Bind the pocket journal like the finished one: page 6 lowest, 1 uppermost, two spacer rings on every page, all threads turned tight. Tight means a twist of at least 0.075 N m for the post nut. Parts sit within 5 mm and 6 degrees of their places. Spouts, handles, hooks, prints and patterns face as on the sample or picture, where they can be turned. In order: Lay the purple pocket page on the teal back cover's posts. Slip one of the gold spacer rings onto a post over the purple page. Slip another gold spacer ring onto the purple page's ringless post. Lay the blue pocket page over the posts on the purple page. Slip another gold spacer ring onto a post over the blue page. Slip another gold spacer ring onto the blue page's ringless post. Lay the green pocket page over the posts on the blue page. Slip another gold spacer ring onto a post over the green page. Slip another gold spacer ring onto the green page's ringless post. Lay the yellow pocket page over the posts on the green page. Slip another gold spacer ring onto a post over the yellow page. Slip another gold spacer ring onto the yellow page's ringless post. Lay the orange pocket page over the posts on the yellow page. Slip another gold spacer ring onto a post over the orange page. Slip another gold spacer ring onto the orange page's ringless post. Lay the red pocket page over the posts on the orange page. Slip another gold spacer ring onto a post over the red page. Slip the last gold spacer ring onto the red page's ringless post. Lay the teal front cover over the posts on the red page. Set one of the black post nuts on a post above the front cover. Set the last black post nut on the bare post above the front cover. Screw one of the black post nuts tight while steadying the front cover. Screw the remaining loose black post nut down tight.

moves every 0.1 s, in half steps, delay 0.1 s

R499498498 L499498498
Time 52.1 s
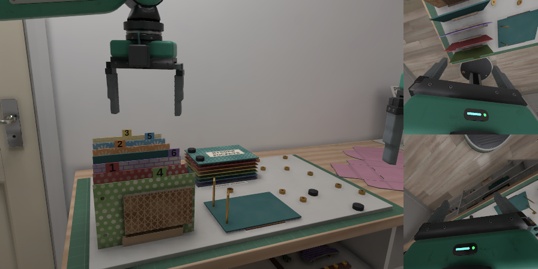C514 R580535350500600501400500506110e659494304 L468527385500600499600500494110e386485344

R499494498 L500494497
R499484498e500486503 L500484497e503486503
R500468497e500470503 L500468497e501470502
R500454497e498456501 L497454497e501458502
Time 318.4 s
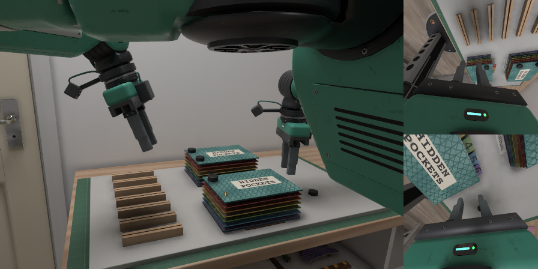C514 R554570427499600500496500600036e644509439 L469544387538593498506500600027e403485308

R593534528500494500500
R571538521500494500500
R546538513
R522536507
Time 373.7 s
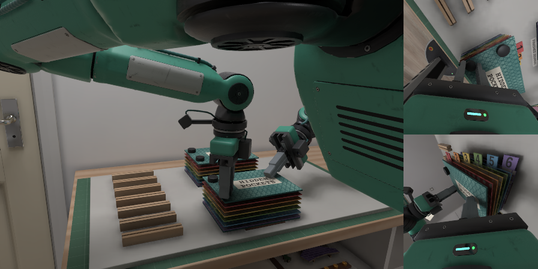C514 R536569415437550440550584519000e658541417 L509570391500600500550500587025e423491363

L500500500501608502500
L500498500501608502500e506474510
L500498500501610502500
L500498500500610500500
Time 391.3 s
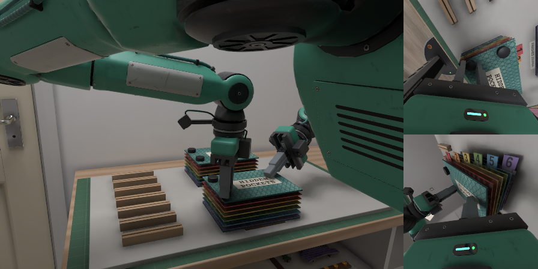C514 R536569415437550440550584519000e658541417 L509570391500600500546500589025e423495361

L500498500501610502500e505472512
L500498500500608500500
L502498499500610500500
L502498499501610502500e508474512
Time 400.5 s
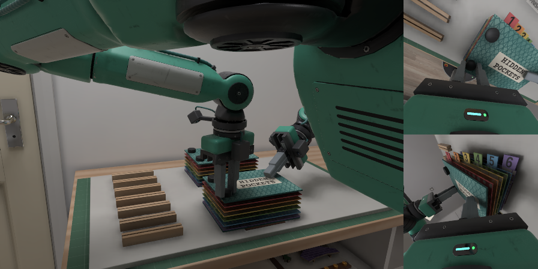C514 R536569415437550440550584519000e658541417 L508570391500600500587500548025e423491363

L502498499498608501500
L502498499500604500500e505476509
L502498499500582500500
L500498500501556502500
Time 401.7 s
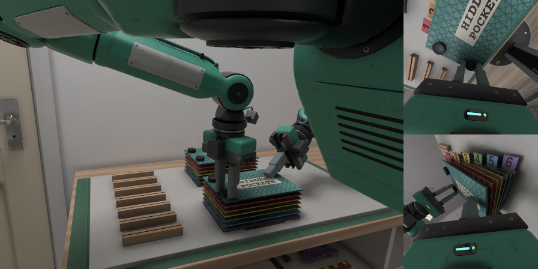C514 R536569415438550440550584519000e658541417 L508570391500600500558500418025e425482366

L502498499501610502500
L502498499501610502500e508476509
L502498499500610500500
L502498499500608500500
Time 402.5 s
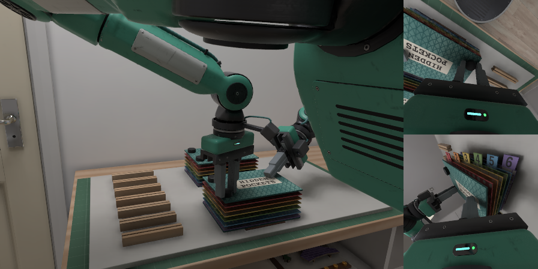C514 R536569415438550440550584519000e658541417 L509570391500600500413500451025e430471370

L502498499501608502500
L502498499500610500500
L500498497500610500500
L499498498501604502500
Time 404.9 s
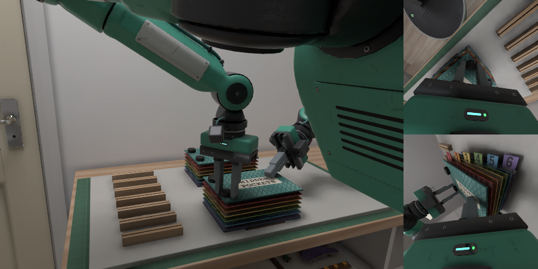C514 R536569416437549440549585518000e658542417 L509570391500600500413500550025e433465372

hold
R500504497 L500498497500518500500
R500506497 L500498497500536500500
L500498497500544500500
L499498498500538500500
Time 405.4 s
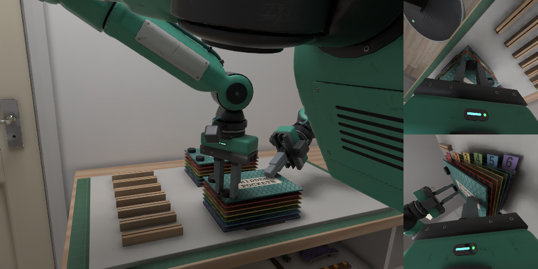C514 R536569415437549440549585518000e658542416 L509570391500600500420500560025e433464372

L499498498500522500500
hold
hold
hold
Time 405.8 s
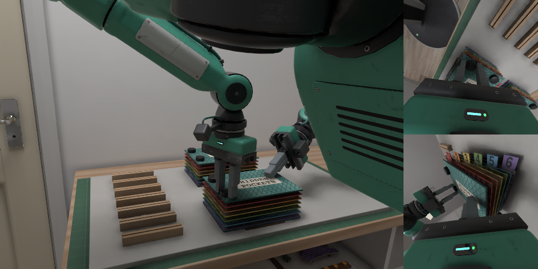C514 R536569415437549440549585518000e658542416 L509570391501600500431500573025e433464372

hold
L502500499
hold
hold
L500500500500502500515
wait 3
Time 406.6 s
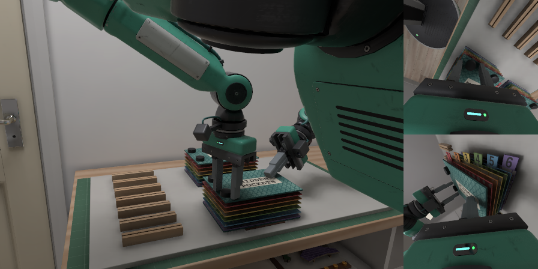C514 R536569415437549440549585518000e658542416 L509570391501600500432501573040e433464372

R500496497 L500492497501500502520
R502484499 L500476497
R515464503 L500450497
R536442511 L495420494
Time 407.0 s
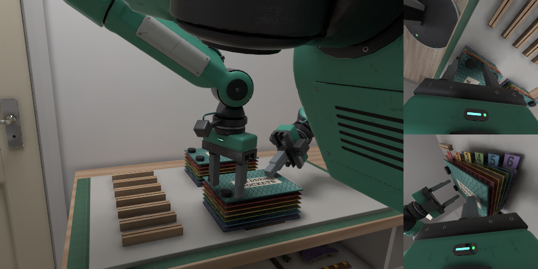C514 R537566416437550440550585518000e659540417 L509566391500600500432500573060e433460371

R551438517500500500540 L487406491
R557446517500500500540 L478412487e473444444
R547460515500500500540 L474434488e478458450
R535474512500500500521 L478456490
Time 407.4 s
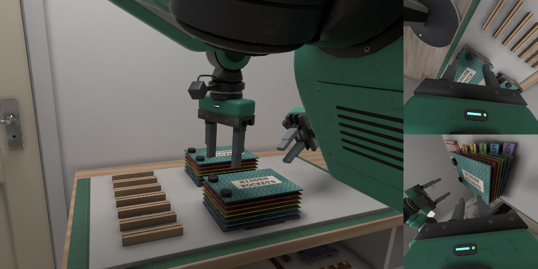C514 R548555420437550440550585518048e668533417 L505548390500600501432499573060e428449360

R518486506 L486478493
L495490497
hold
hold
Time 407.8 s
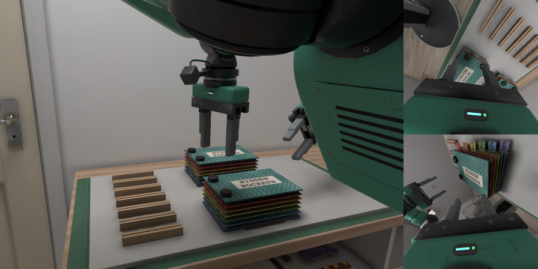C514 R550554421437550440550585518050e670532417 L503545389500600500432500573060e427447357

L500500497
hold
hold
L500500497
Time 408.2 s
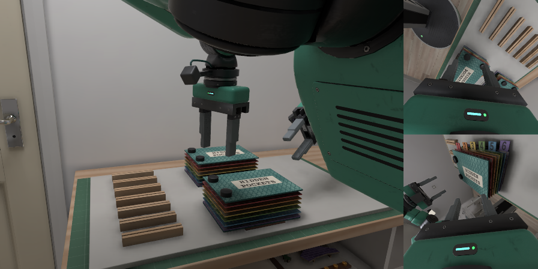C514 R550554421437550440550585518050e670532417 L503546389500600500432500573060e427447358

hold
L500500497
hold
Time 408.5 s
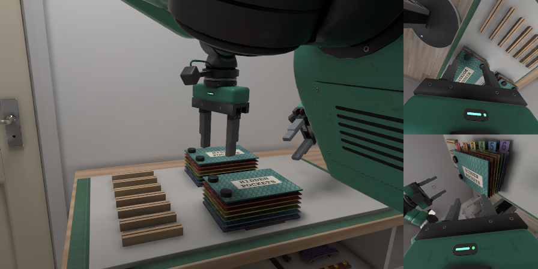C514 R550554421437550440550585518050e670532417 L503546389500600500432500573060e427448358

hold
hold
hold
hold
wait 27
done
